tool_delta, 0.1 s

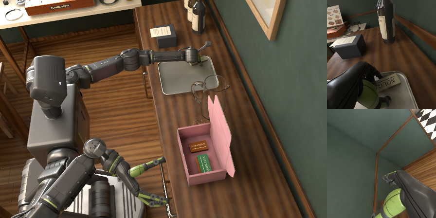R -50 847 383, 99 9 11, 8 33 -94, 96, tips 15 -12 123, 21 106 124, 4 106 125, -13 107 122, -28 104 102. L 124 1223 1251, 40 90 16, 39 0 -92, 30, tips 15 -16 124, 15 -78 126, 6 -43 75, -10 -40 66, -21 -40 59. Base. Camera 1243, -5 80 60, 100 6 0

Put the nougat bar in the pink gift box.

R500500500 L500500500500500500485t500488500i500513500m500500500r500500500l500500500 B500500500
